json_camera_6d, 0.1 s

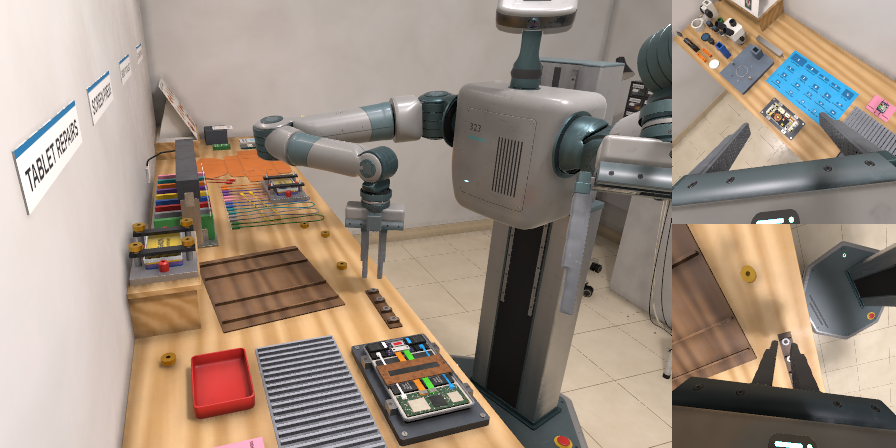R 85 112 1158, -1 92 39, 99 6 -11, 23. L 293 88 463, -20 98 -6, -91 -16 37, 128. Base. Camera 1361, 1 -92 -39
{"right": {"position": [0.085, 0.112, 1.158], "rotation": [0.122, -0.382, 0.916, 0.992, 0.058, -0.108], "gripper": 0.023}, "left": {"position": [0.293, 0.088, 0.463], "rotation": [-0.355, -0.133, -0.925, -0.913, -0.162, 0.373], "gripper": 0.128}, "base": [0.000, 0.000, 0.000]}

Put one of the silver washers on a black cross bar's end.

{"right": {"position": [0.086, 0.118, 1.160], "rotation": [0.114, -0.384, 0.916, 0.993, 0.054, -0.100], "gripper": 0.023}, "left": {"position": [0.293, 0.088, 0.463], "rotation": [-0.355, -0.134, -0.925, -0.913, -0.160, 0.374], "gripper": 0.128}, "base": [0.000, 0.000, 0.000]}
